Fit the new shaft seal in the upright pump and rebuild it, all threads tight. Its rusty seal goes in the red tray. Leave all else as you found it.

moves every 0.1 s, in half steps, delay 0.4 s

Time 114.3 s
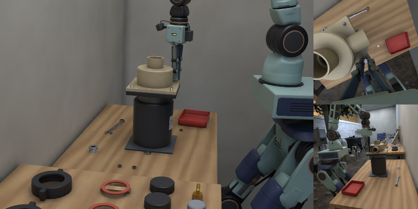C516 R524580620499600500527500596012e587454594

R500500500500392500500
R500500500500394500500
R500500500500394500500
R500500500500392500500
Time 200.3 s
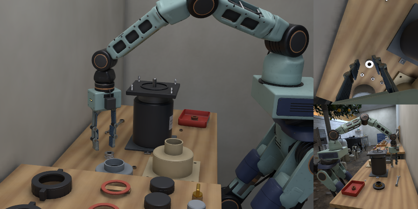C516 R464630573500600499583501555048e535509560

hold
hold
R502516499
R502530499501500497500
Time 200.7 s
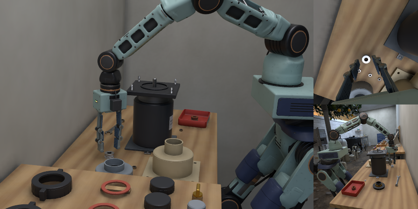C516 R469630569499600500583501555048e538506557

R500530500
R500524500
R500512500
hold
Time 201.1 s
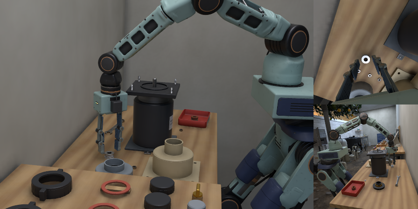C516 R469632569499600500583501555048e538507557

R498500501
R500500500498500501460
R500500500500500500460
R500500500500500500460
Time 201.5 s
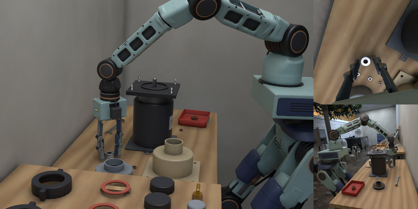C516 R469636569500600500583500555048e536511557

R500500500500500500460
hold
hold
hold
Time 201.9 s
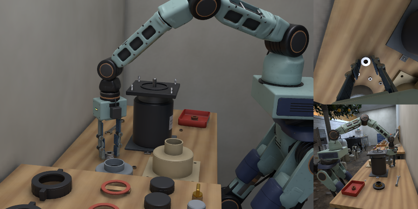C516 R469636569500600500583500555035e536510557

hold
R500486500
R500468500
R500444500
R501424502
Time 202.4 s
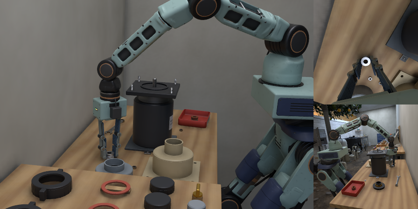C516 R469636569500600500583500555030e536510557

R503406501
R505394501
R508392505
R510394505e537446503
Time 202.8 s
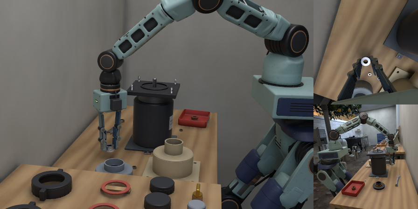C516 R469628569500600500583501555030e538506557

R514390508e543444505
R522396513e543446509
R533404520
R543416525
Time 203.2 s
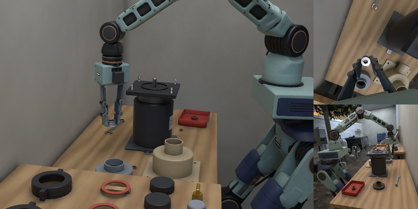C516 R471605570499600500583501555030e545492558

R554438531
R561460540
R568468555
R569468568
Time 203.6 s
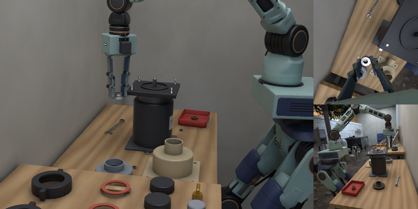C516 R476583573499600500583501555030e555480560

R565466580
R557468583
R546480580
R536496567
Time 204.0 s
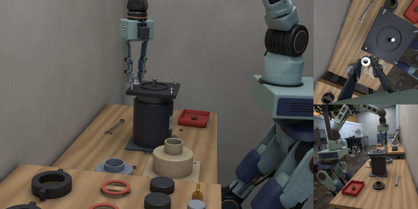C516 R490573583499600500583501555030e567468566

R523516547
R511528526
R504522511
hold
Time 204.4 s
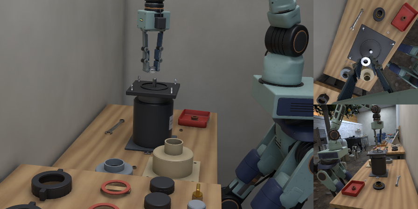C516 R502568601499600500583501555030e577460575

hold
hold
R497508499
R497516499
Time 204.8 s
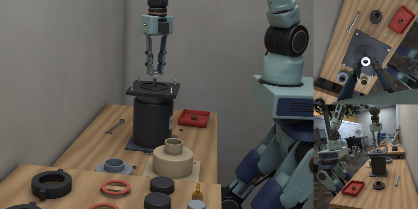C516 R505572606500600500583500555030e577460577

R500518500
R500516500
R500514500
R500516500498502501500e490506492
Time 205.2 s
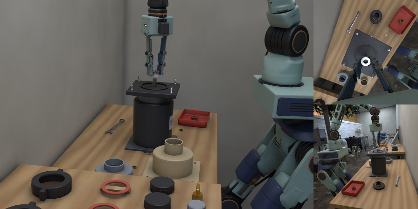C516 R504573605500600500583500555030e576460577

R500518500
R499518498
R499522498
R500522500
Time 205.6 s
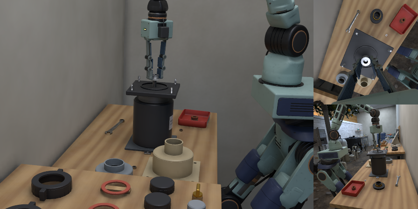C516 R504576606500600500583500555030e574461577

R500522500
R500522500
R499522498
R499522498
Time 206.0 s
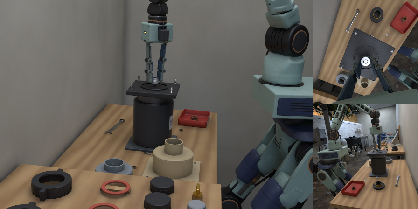C516 R504579606499600499584501555030e573462576

R500522500
R500522500
R500522500
hold
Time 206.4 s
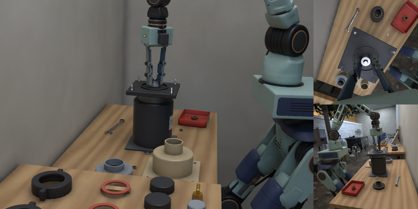C516 R504582605499600499584501555030e571463575

hold
R500512500
R500504500500500500513
R500502500
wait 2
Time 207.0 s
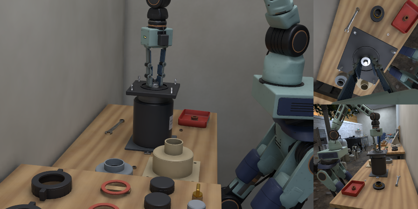C516 R504582605499600499584501555030e570463575

R500496500
R500486500
R500476500500498500500
R500466500500494500500
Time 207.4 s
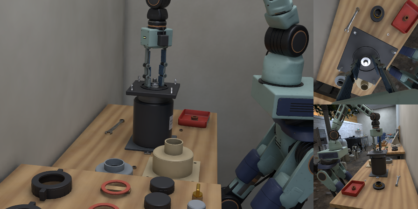C516 R504583605499600500584501555044e571463575

R500460507500490500540
R499468529500480500540
R500482554502468499540
R496492579500462500540
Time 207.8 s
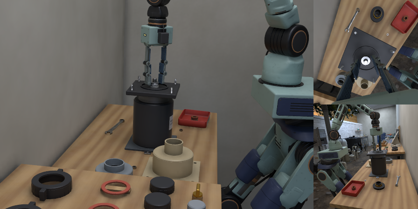C516 R504580605499600499583501555044e572462576

R497496595500460500539
R499500603499462498500
R498500602500462500500
R499510599500462500500
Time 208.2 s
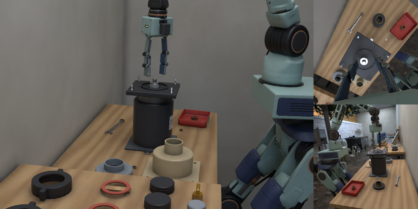C516 R504573611499600500574500567065e575460580

R499520596502460499500e461522540
R499540592503460501500e455528541
R497556581501462502500e455532546
R499572568501462502500
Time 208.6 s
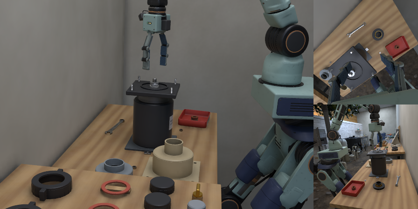C516 R504573633500600499552501586104e568462589

R498584555501460502500
R499592540501460502500
R501596532501462502500
R499596522501462502500
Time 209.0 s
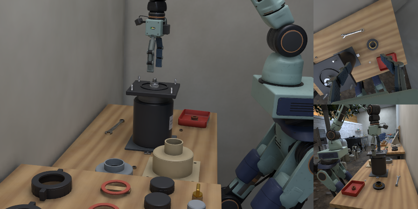C516 R504581652500600499525501597104e559468599

R499600514503462501500
R499596510503464501500
R501590506501466502500e471548534
R502574503500472500500
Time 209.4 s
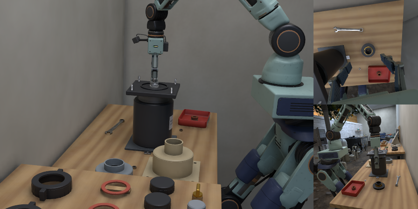C516 R504600662500600499495501600104e550477610

R501554502500478500500
R500526500
R500508500
R499498498501500502500
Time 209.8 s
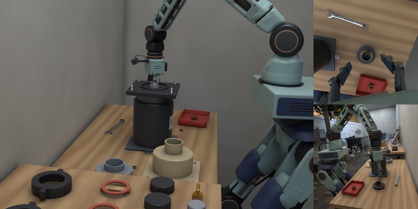C516 R504621665500600500468500595104e543488619

hold
hold
R498518501
R499534503
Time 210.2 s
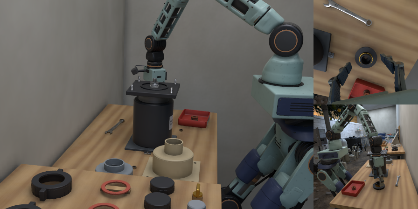C516 R504629665500600500459500591104e541492622

R499536503
R500526500
R500522500
R500520500
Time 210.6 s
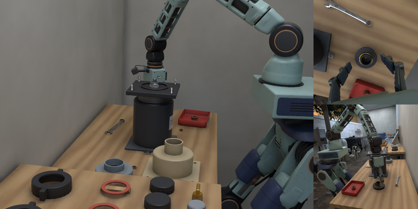C516 R504630665500600500459500591104e541493622

hold
hold
R500500500
R500502500500500500460
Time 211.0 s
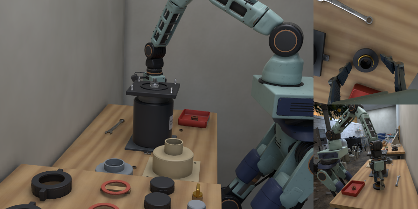C516 R504636665500600500459500591104e539497624

R500500500500500500460
R500500500500500500460
R500500500500500500460
R500500500500500500490
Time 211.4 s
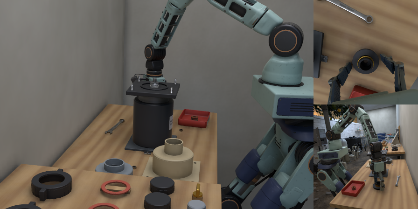C516 R504638665500600500459500591104e539498625

R500500500500500500490
R500500500500500500490
hold
hold
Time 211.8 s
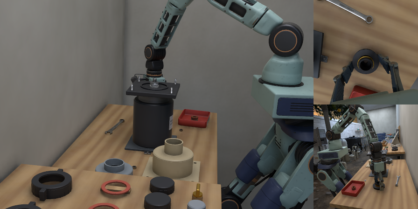C516 R504638665500600500459500591087e539498625

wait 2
R500488500500496500500
R500472500500492500500
R499450498500486500500
R501432497500478500500
R501416495500470500500
R499406491499466498500e537444476
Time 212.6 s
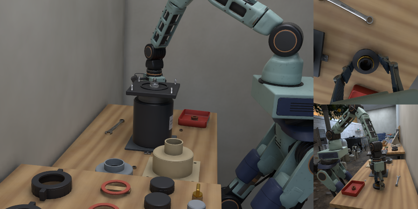C516 R504636665500600500457500590087e539497625

R499402487499464498500e539444472
R500404481499464498500
R502404476500462500500
R501406467500462500500
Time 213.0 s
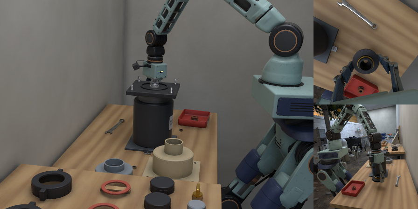C516 R504620665499600500441500581087e545487622

R499408456500462500500
R500416449499464498500
R501424439499464498500
R501434427499464498500
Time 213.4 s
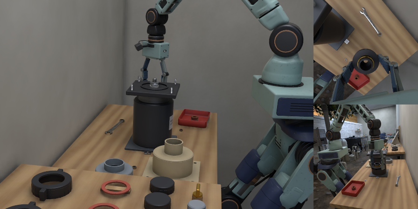C516 R504599660499600500421499561087e555475616

R502446417500464500500
R500458411500464500500
R500468407497464499500
R501474404497464499500
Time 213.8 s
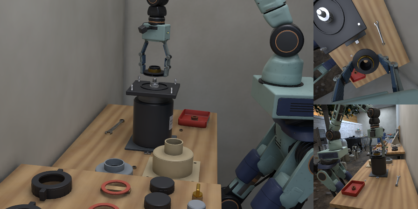C516 R504581648500600500407500537087e566465609

R502480403499462498500
R503486405500464500500
R502500417500464500500
R501510439498468501500
